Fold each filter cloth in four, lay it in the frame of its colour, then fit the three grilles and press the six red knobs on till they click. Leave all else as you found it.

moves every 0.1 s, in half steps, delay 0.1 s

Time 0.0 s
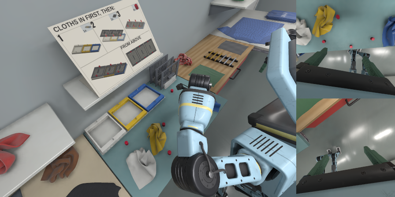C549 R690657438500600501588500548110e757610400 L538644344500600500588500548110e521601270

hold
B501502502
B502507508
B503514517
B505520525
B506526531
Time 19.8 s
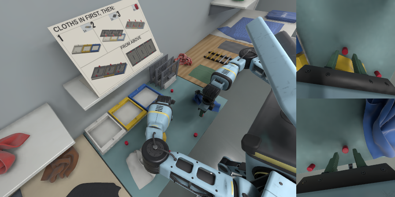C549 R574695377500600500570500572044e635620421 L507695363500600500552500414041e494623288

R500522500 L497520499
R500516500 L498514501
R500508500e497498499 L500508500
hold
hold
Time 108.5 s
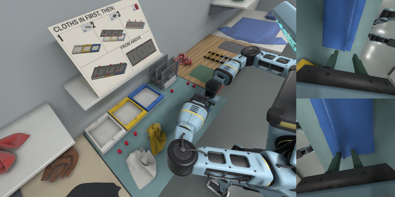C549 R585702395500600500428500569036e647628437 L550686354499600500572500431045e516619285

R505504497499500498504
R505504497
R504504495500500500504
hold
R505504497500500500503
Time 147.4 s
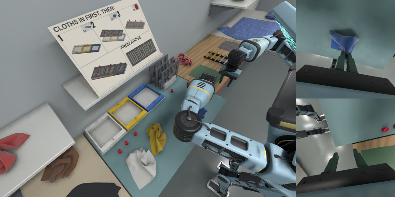C549 R616668418500600500428500570046e687611447 L564674379500600500568500574008e525614312

L490480495499522498500
L486488492500528500500
L483492492500532500500
L482494490500534500500
L482496490500536500500e494496487
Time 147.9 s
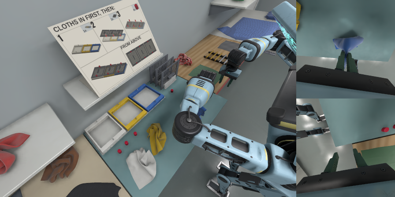C549 R616668418500600500428500570046e687611447 L561668377500600500584500555008e523613308

L482498490500536500500e494494487
L482496490500536500500e494498487
L484496489498536501500e494496483
L482496490500536500500
L482498490499536498500
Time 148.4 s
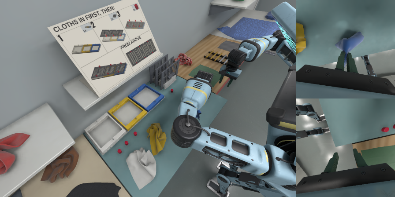C549 R616668418500600500428500570046e687611447 L556667374499600500597500523009e522611304

L482500490499536498500
L483494492500536500500
L483494492500536500500
L482496490500534500500
L482498490500534500500
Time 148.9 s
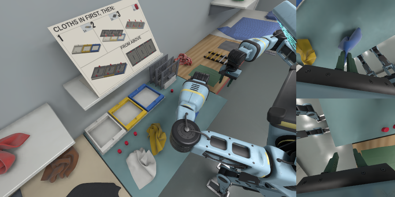C549 R616668418500600500428500570046e687611447 L551666372500600500600500492009e520612301

L482496490500536500500
L482496490500536500500
L482496490500536500500e496494486
L482496490498536501500
L483496492500534500500
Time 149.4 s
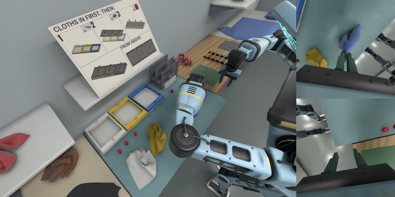C549 R616669418500600500428500570046e687611447 L546665369500600500590500456009e519612296

L483496492500534500500
L485496491500532500500
L489496493500524500500
L492498495500516500500
L493500497500510500500
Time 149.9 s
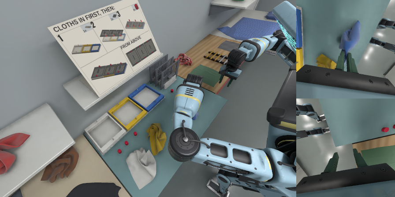C549 R616668418500600500428500570046e687611447 L542664367500600500575500434009e518612293

hold
L500500500
hold
hold
hold
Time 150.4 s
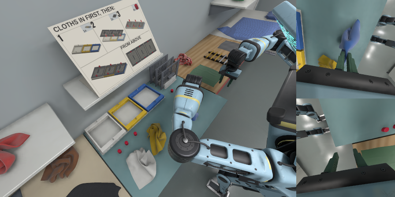C549 R616668418500600500428500570046e687611447 L541664366500600500572500431009e518613292

hold
L504500500
L512500497
L523498495
L536498494499502498500
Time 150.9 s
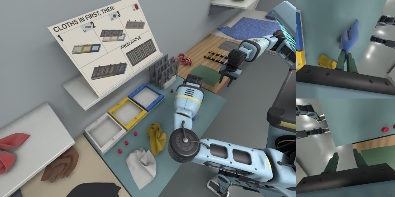C549 R616668418500600500428500570046e687611447 L543664366500600500572501431009e518612293

L549498491e503492508
L555500489
L556498488
L559500489
L557500490
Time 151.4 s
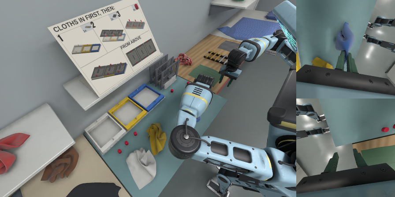C549 R616668418500600500428500570046e687611447 L557663363500600500572500430009e519611296

L553502491498500501500
L545506493
L532516499
L519526504
L505532508
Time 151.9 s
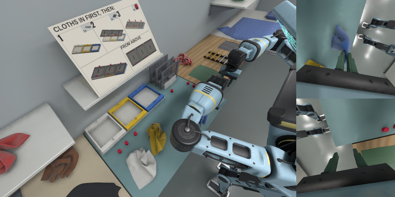C549 R616668418500600500428500570046e687611447 L569665362500600499572500430009e521612301

L497536514e501514506
L494540513e501514506
L492540514
L492540514
L491538515502500499500
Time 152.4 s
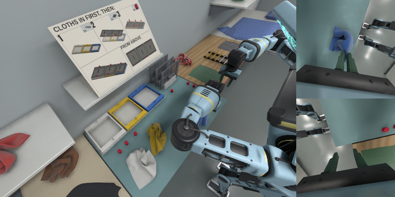C549 R616669418500600500428500570046e687611447 L569675365500600499572499430009e521617304

L487536517
L486534518
L482530521
L479528523
L475526525
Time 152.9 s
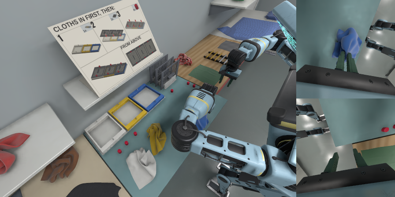C549 R616668418500600500428500570046e687611447 L564686370501600500572499430009e522623306

L475526525
L475526525
L475524525
L474522526
L474522526e506504513
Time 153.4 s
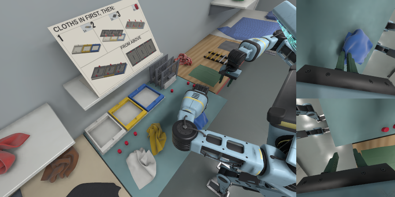C549 R616668418500600500428500570046e687611447 L558692376500600499572499430009e524626308

L472518527
L470512528
L470510528
L471508530
L470508531
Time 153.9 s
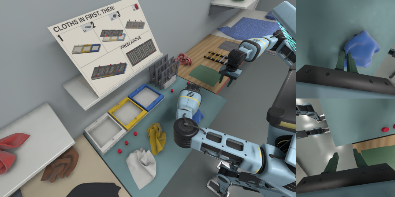C549 R616668418500600500428500570046e687611447 L550697385500600499572499430009e526628313

L470508531
L473506529
L474506526
L479504520
L485504514
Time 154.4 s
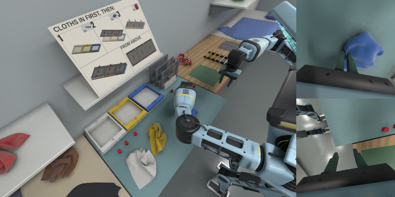C549 R616668418500600500428500570046e687611447 L542699392500600499572499430009e529630317

L492502510
hold
hold
hold
hold
L500500500500500500508
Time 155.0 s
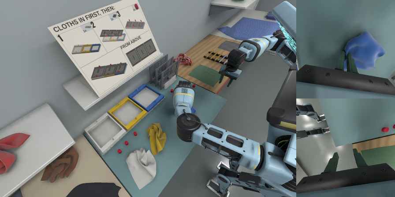C549 R616668418500600500428500570046e687611447 L540699394500600500572500430009e530630318

L498498501
L498496501500500500518
L498494501
L497492502500500500516
L497484502
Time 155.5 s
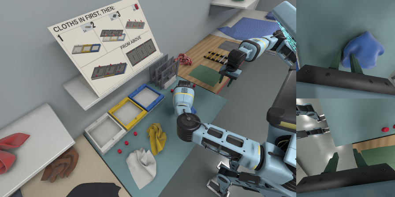C549 R616668418500600500428500570046e687611447 L540698394500600500572500430035e530630319

L500478500e496482498
L501470497e495478496
L502464496500500500504e494480494
L506464491e492480491
L510466486500500500508
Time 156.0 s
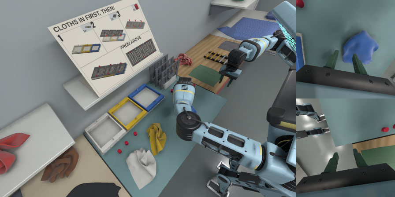C549 R616668418500600500428500570046e687611447 L540691394500600500572500430044e529625318

L513468480
L519474474500500500507
L523476472
L520476471499500498508
L520478471
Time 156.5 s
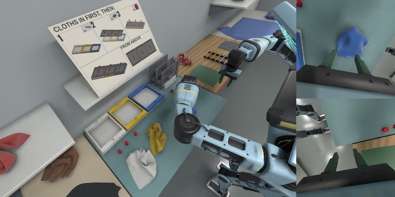C549 R616668418500600500428500570046e687611447 L545683387500600500572500430065e526621313

L517480475500500500503
L514484482
L510488486
L506494491
L502498496
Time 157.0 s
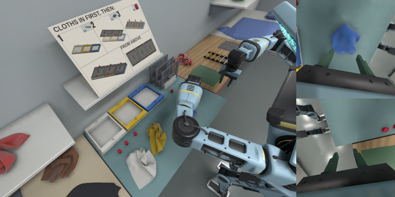C549 R616668418500600500428500570046e687611447 L549678382500600500572500430070e523619308

hold
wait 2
L499502498500500500497
L500506496
L499512491500500500491
L499522487500502500500
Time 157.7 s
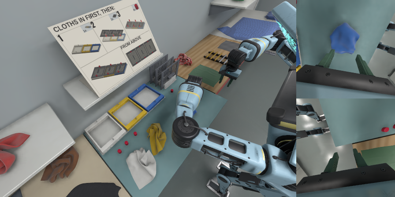C549 R616668418500600500428500570046e687611447 L549679381500600500572500430060e523619308

L498528482500502500491
L499532479499502498500e494508483
L498534478499504498491
L498534478500504500500
L497534480500504500494
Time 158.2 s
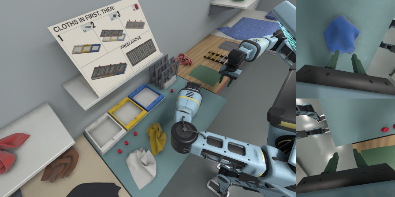C549 R616668418500600500428500570046e687611447 L548688375501600500570500428040e521623303

L497530483
L498530485
L499526491
L500524496
L499522498
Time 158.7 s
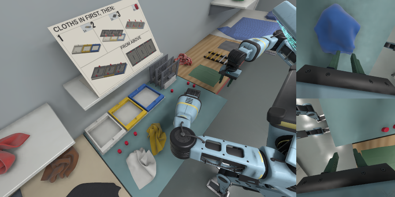C549 R616668418500600500428500570046e687611447 L548695372501600500569500427034e521627301

L500522500
L500518500
L500518500
L500514500
L500510500
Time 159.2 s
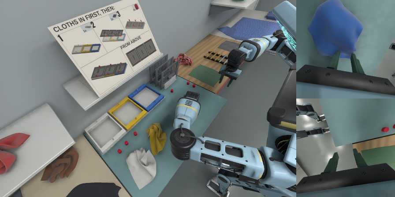C549 R616668418500600500428500570046e687611447 L548701372501600500569499427034e521630301

hold
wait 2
L501502502
L501504502
L500506500
L500506500
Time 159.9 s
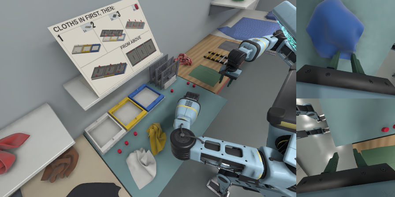C549 R616668418500600500428500570046e687611447 L548702372501600500569499427034e521631301

L500506500
L500506500
hold
hold
L501506497
hold
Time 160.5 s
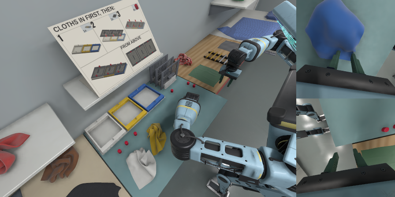C549 R616668418500600500428500570046e687611447 L548703372500600500569500427033e521631301

hold
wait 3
L500506500497502499494
hold
hold
hold
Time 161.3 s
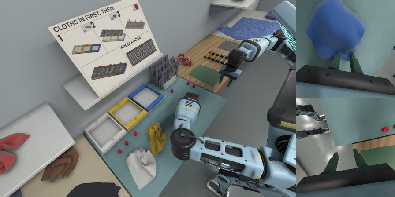C549 R616668418500600500428500570046e687611447 L548703372500600500568500427028e521631301

L501504497500500500495
hold
hold
L502506499
L502506499499500498494
hold
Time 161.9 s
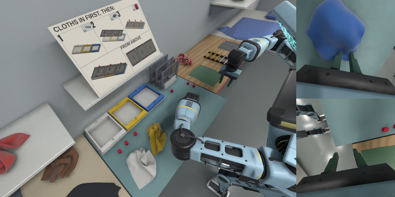C549 R616668418500600500428500570046e687611447 L548703372500600500568501427023e521631301

hold
hold
L501506497497500499494
hold
hold
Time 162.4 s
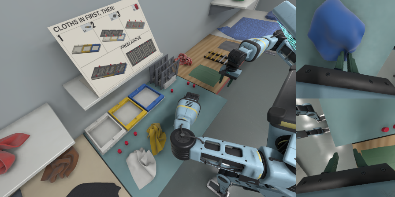C549 R616668418500600500428500570046e687611447 L548703372500600500568500427012e521631301

hold
L501504497499500498496
hold
L502506499
hold
L502506499500500500495
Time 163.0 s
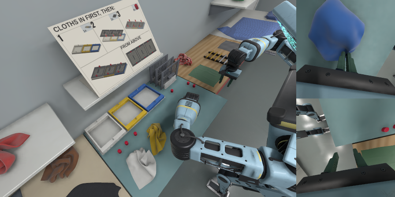C549 R616668418500600500428500570046e687611447 L548703372500600500568500427005e521631301

hold
hold
L501504497
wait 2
L500502500
L502500499
L503492501
L506480501500498500500
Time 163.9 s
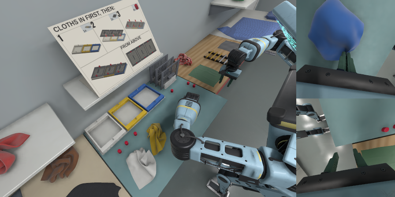C549 R616668418500600500428500570046e687611447 L548703372500600500568500427002e521631301

L508462505
L509450506
L510444508498498501500
L511440507
L511438507499498498500
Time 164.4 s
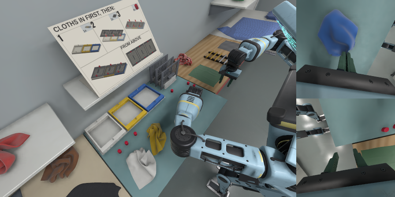C549 R616668418500600500428500570046e687611447 L550691374500600500570500428002e521626302

L510438508499496498500e501464509
R500500500 L510438508500496500500
L511438507
L511438507500498500500
L511438507
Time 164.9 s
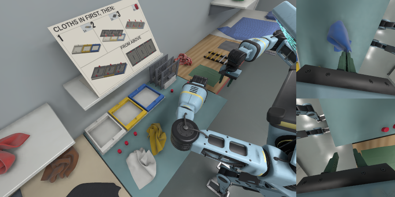C549 R616668418500600500428500570046e687611447 L553673376500600500571500430002e522618305

L513438506
L512438504
L513438501e507462507
L513438501
L512438500
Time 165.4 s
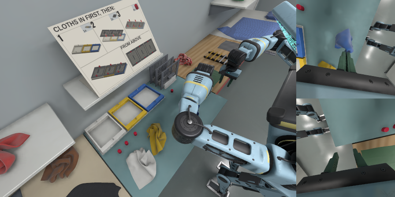C549 R616668418500600500428500570046e687611447 L557656377500600500572500430002e523609307

L512438500
L514438500
L514438500
L513438501
Re500502500 L513438501e517448504
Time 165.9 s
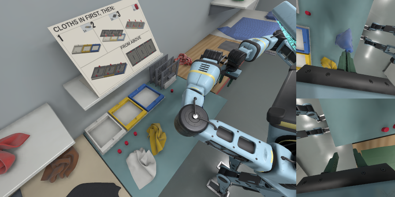C549 R616668418500600500428500570046e687611447 L561637377501600500572499430002e526599310

L514438500e520436497
L514438500e520444497
L512442500e519456500
L510446501e521454499
L509460499500498500500e518462498
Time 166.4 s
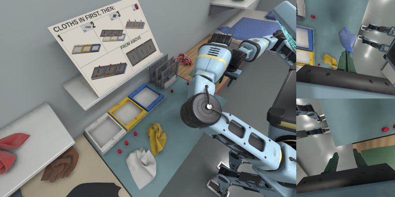C549 R616668418500600500428500570046e687611447 L564620377501600500572499430002e532584309

L507472500
L503486501
L500492500
hold
hold
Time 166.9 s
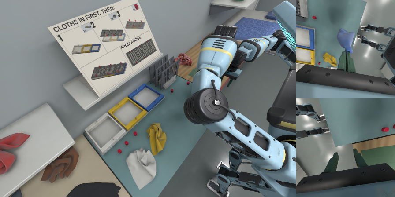C549 R616668418500600500428500570046e687611447 L565616377501600500572499431002e533581309

hold
L499500503
L503500505
L509502511
L515506521
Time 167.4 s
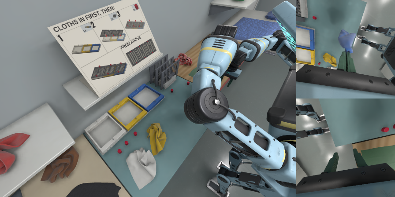C549 R616668418500600500428500570046e687611447 L565616378501600500572499431002e534581310

L523508533
L530510540501502502500
L530514540
L524518535
L512526519
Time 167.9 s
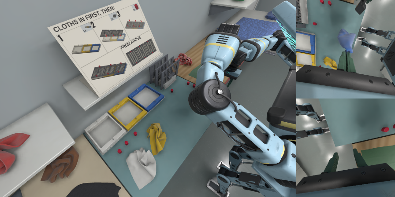C549 R616668418500600500428500570046e687611447 L573620388500600500572500430002e540582320

L497534499e492510498
L485540483e478512480
L479544473
L475548468
L473546468
